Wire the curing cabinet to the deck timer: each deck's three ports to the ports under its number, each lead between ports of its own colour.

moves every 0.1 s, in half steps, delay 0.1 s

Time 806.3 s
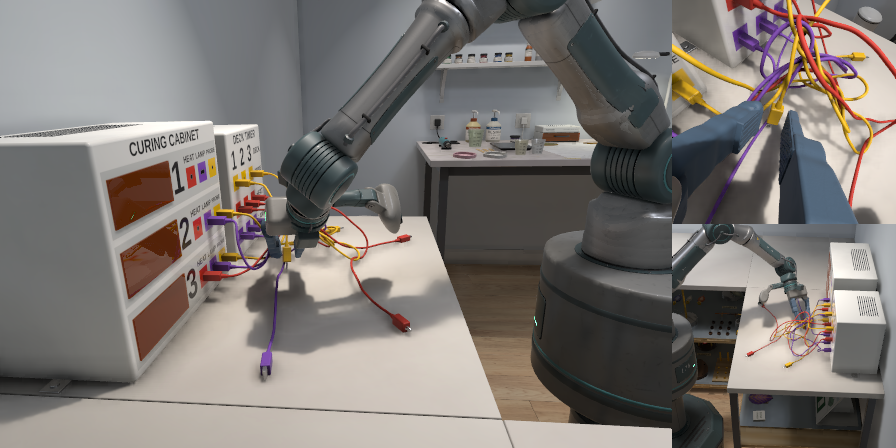C518 R478570431478567571597507524024e563467410

R499510514
R500508512
R498504508
R499502506
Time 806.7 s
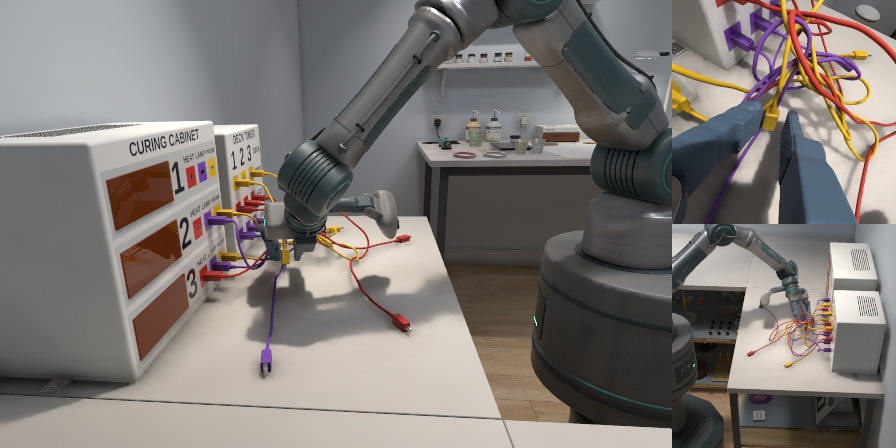C518 R478572434478567571597507524024e562468411

hold
hold
hold
R502496502500500500495
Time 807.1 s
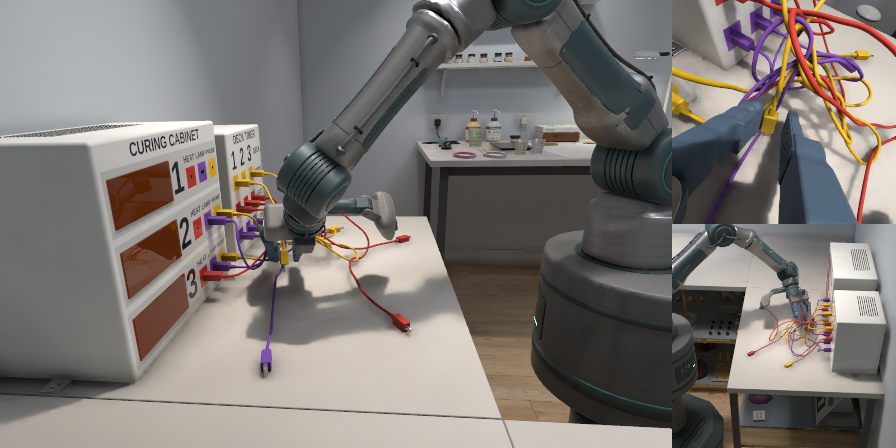C518 R477573434478567571597507524024e561468411

R501496504500500500476
hold
R502496502
R502496500
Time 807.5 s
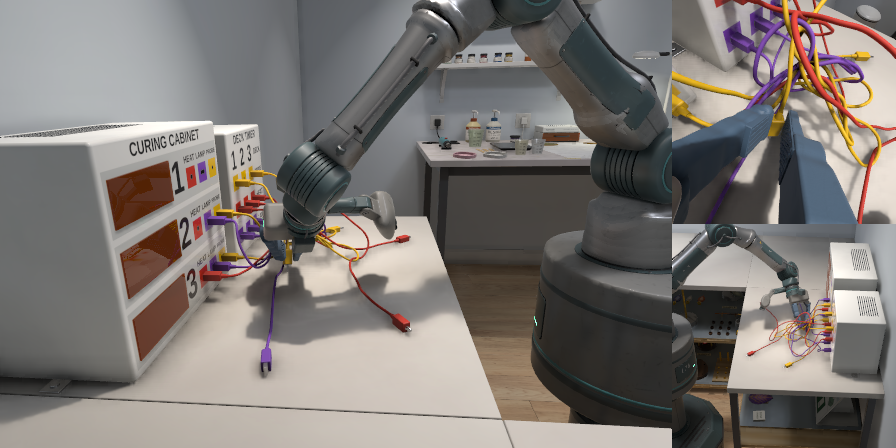C518 R477572435478567571597506524013e561468411

hold
hold
R508480491500502500500
R514460480498504500500
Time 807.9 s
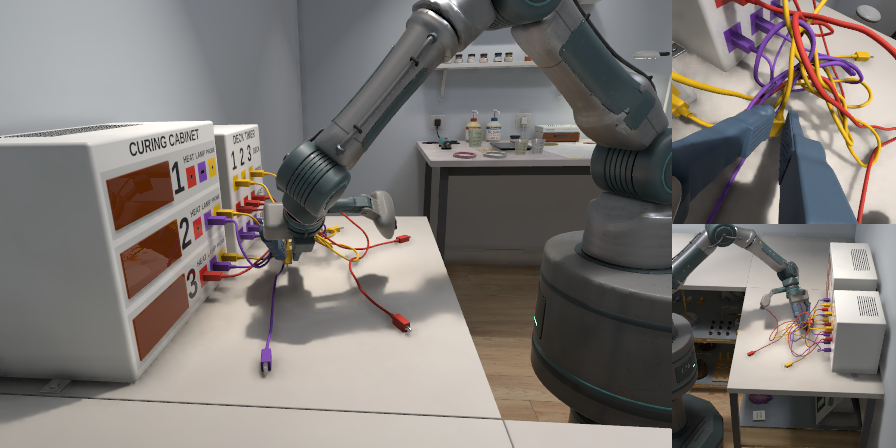C518 R477572434478567571597506524012e562467411

R520436469496508499500
R527420464493512497500
R531408463487518493500
R535406468483522491500
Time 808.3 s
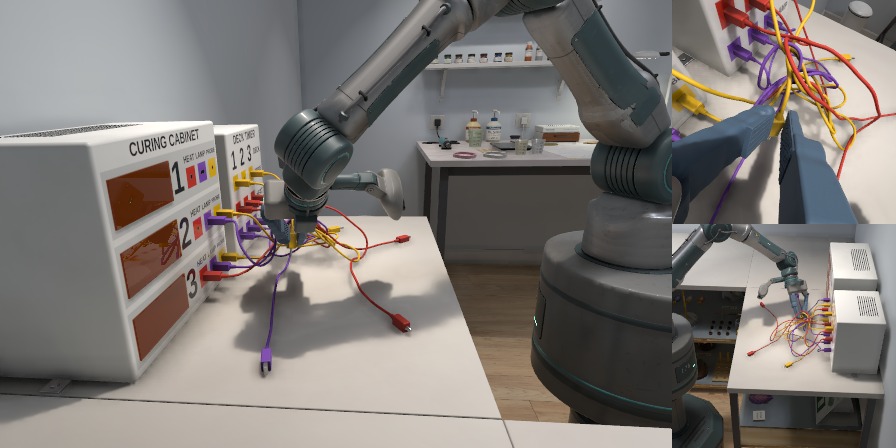C518 R482558427484570569598506517012e569461410

R530414473481528490500
R523428478479532492500
R511446484475538493500
R502462490471542492500
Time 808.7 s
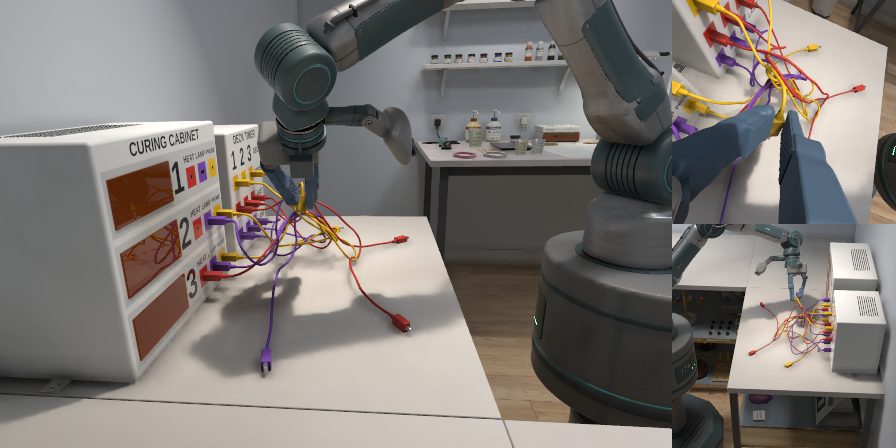C518 R487542422502581559600500496012e570459413

R491478494469546494500
R486486497466548498500
R484486499465550500500
R486482497467550504500
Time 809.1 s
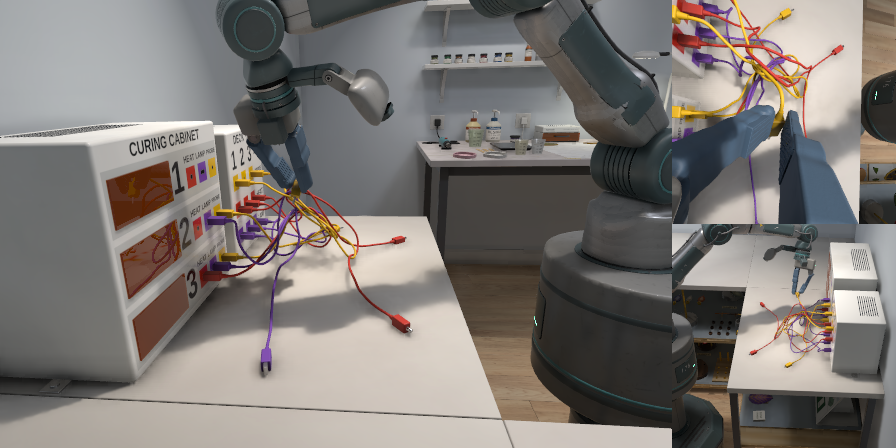C518 R485537420522592534592492463012e562465420

R486482497468550506500
R486482497468550510500
R482484499467550512500
R480484498469550514500
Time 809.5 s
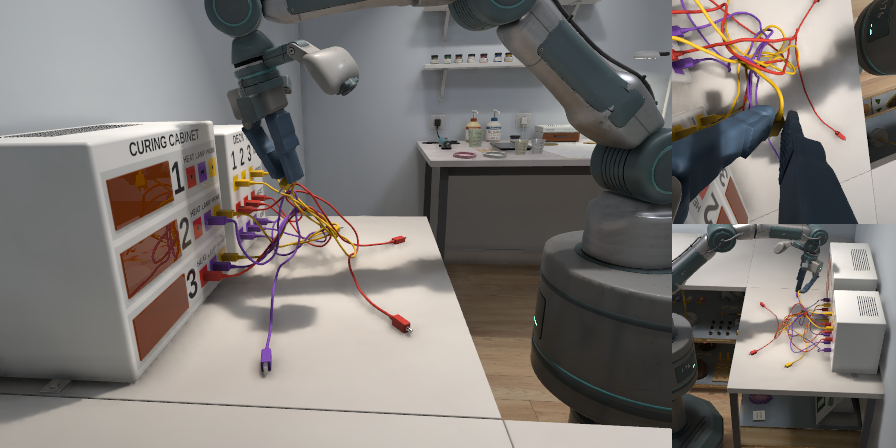C518 R481534420524597502574483434012e560465429

R480486498472550517500
R478486500474550519500
R475486501476550520500
R473486503477550522500
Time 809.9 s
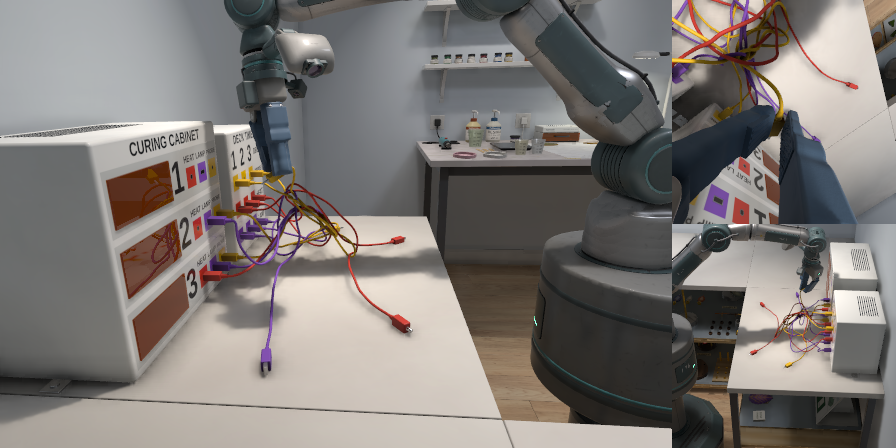C518 R475532419508597476548475416012e566459436

R473486503479552524500
R473486503481552525500
R472486507485550526500
R470488507487546524500
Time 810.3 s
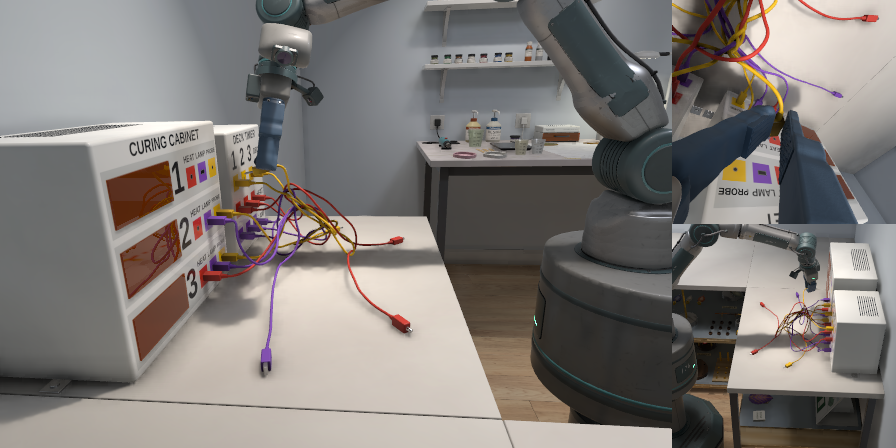C518 R469530420480591464518467407012e576451438

R468492508490538520500
R466496508493530517500
R468502506496518511500
R475502503499510506500
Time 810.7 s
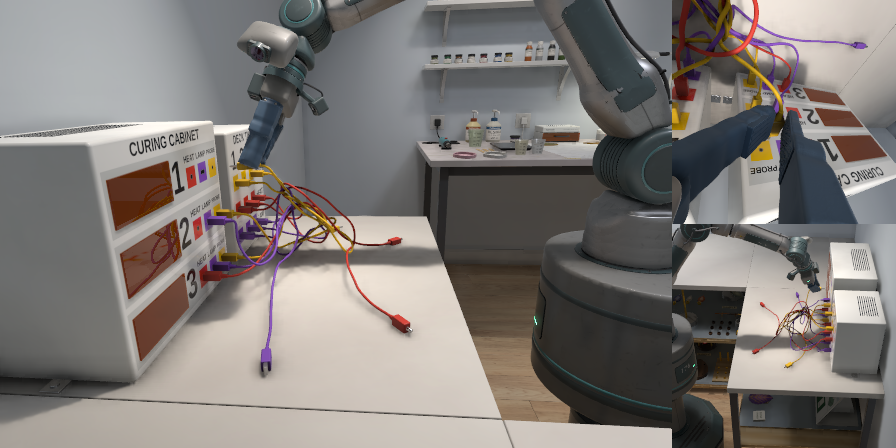C518 R461529422459584465499462408012e579449438

R485500501
hold
hold
hold
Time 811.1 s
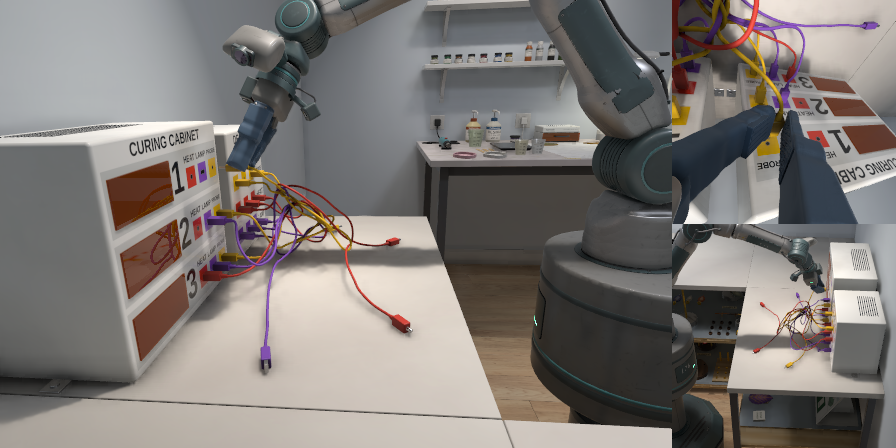C518 R458530422457584467497461408012e578450438

hold
hold
hold
hold
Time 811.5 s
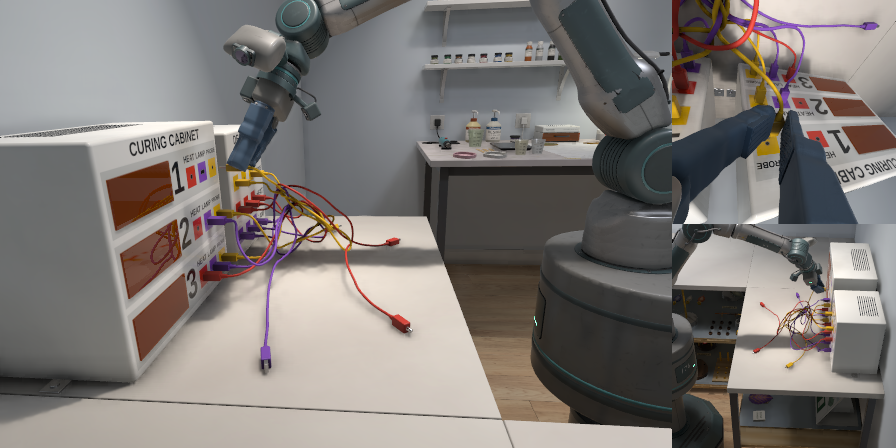C518 R458530422457584467497461408012e578450438

hold
hold
hold
hold
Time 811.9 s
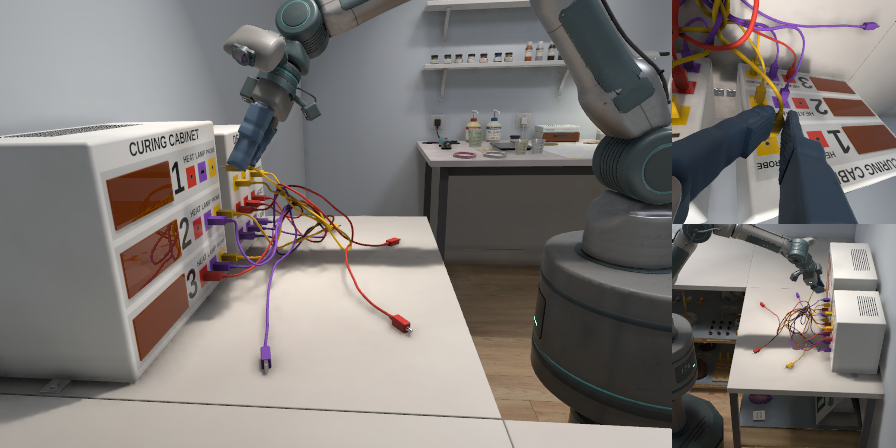C518 R458530422457584467497462408012e578450438

hold
hold
hold
hold
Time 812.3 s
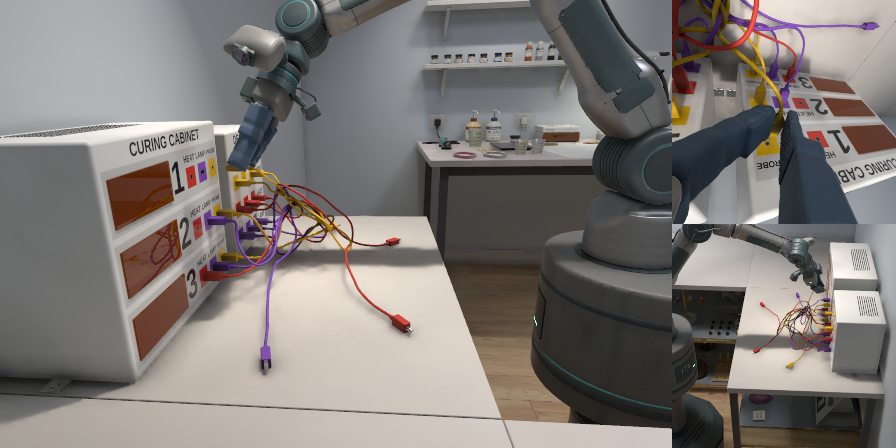C518 R458530422457584467497462408012e578450438

hold
hold
hold
hold
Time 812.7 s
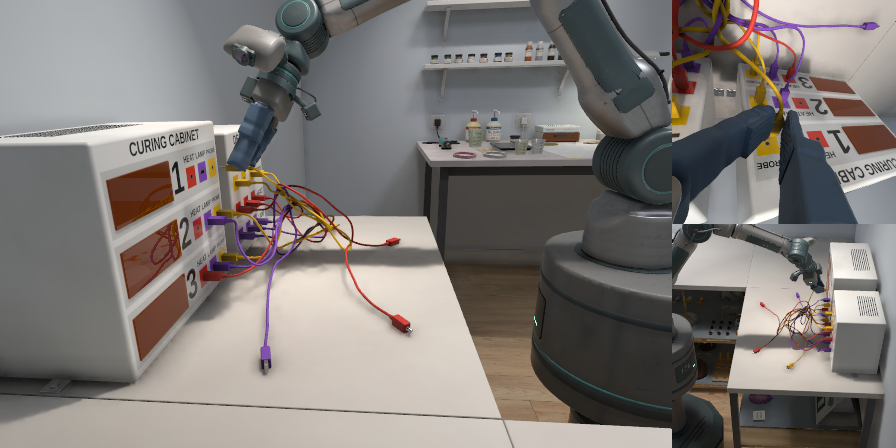C518 R458530422457584467497462408012e578450438

hold
hold
hold
hold
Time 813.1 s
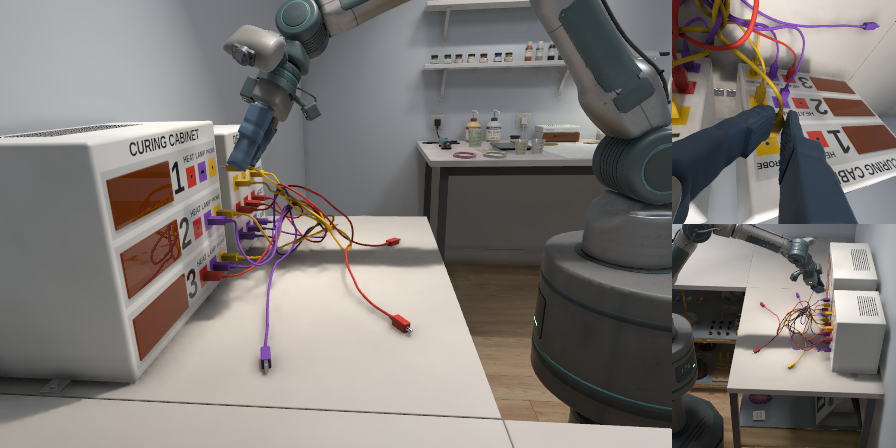C518 R458530422457584467497462408012e578450438

hold
R500496500
R498496500
R496496499
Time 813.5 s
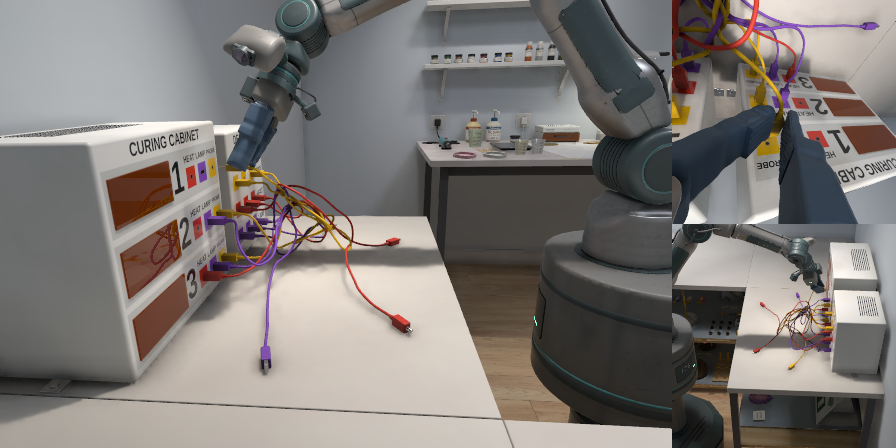C518 R458530422457584467497462408012e578450438

R494496501
R492496500
R491496502
R491498502
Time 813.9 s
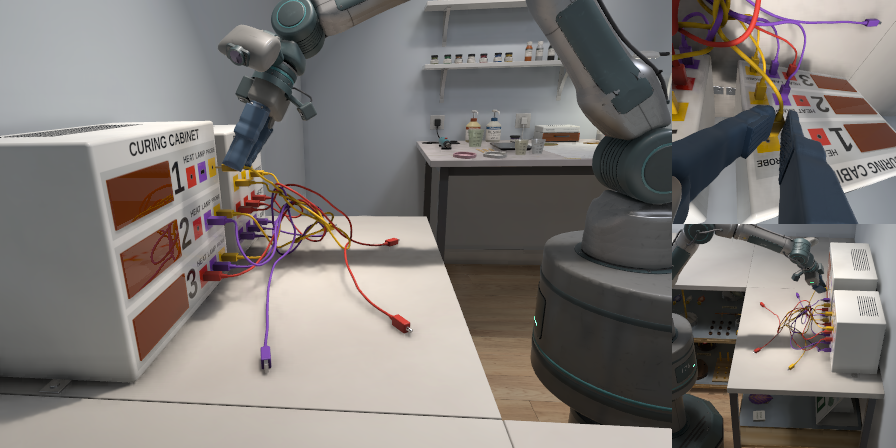C518 R456530422457584467497462408012e576451438

R491498502
hold
hold
hold
